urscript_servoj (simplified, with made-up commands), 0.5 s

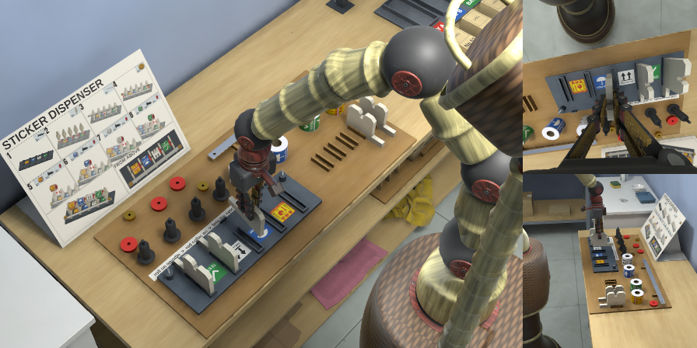R joints -9 3 31 108 -2 34 25, 506 72 142, 7 -1 -100, 24 97 1, 11. Torso joints 246. Base. Camera -102 821 1492, 38 -49 -79, -80 -60 -1
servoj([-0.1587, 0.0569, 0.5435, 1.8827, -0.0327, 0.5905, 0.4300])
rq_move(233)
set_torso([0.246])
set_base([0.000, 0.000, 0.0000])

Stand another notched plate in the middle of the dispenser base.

servoj([-0.1903, 0.0973, 0.5743, 1.8703, -0.0153, 0.5231, 0.3014])
rq_move(254)
